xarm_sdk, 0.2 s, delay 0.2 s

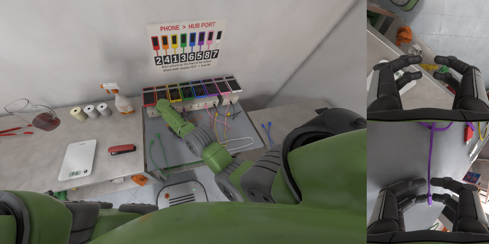R 425 -90 12, -42 -39 -82, -60 -56 58, 6, tips 18 -10 128, 18 12 129, -18 15 130, -18 -9 127. L 175 555 103, 0 0 -100, -71 71 0, 21, tips 18 18 131, 18 -18 130, -18 -19 130, -18 19 131. Base. Camera 98 -13 741, 52 -11 -85, -20 -98 0
right.set_servo_cartesian([425.2, -90.1, 12.1, 144.6, 0.1, -47.0])
right.set_gripper_position(40)
right.move_thumb(18.4, -10.0, 128.0)
right.move_index(18.4, 11.9, 129.1)
right.move_middle(-18.4, 14.8, 129.8)
right.move_ring(-18.4, -8.8, 127.4)
left.set_servo_cartesian([175.0, 555.0, 103.2, -180.0, 0.1, -134.9])
left.set_gripper_position(140)
left.move_thumb(18.4, 18.5, 130.7)
left.move_index(18.4, -18.4, 130.3)
left.move_middle(-18.4, -18.8, 130.3)
left.move_ring(-18.4, 18.7, 130.6)
base.move(0.0, 0.0, 0.0)

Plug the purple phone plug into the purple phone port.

right.set_servo_cartesian([422.9, -90.7, 7.6, 144.0, 0.1, -47.0])
right.set_gripper_position(188)
right.move_thumb(18.4, -25.7, 131.9)
right.move_index(18.4, 18.9, 130.4)
right.move_middle(-18.4, 18.9, 131.1)
right.move_ring(-18.4, -25.9, 132.2)
left.set_servo_cartesian([175.0, 555.2, 103.3, -180.0, 0.1, -134.9])
left.set_gripper_position(138)
left.move_thumb(18.4, 17.7, 130.1)
left.move_index(18.4, -18.5, 130.2)
left.move_middle(-18.4, -19.1, 130.2)
left.move_ring(-18.4, 18.6, 130.6)
base.move(0.1, 0.0, 0.0)
